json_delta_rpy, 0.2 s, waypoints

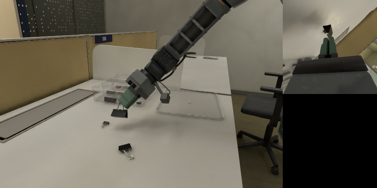R 649 50 80, 54 48 -69, 3 81 58, 4. Camera 388 571 312, 35 -88 -33, -93 -37 1

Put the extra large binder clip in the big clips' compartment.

{"arm": {"position": {"x": -23.5, "y": 12.3, "z": -7.6}, "rotation": {"roll": 6.5, "pitch": -2.9, "yaw": 4.3}, "grip": 0.00}}
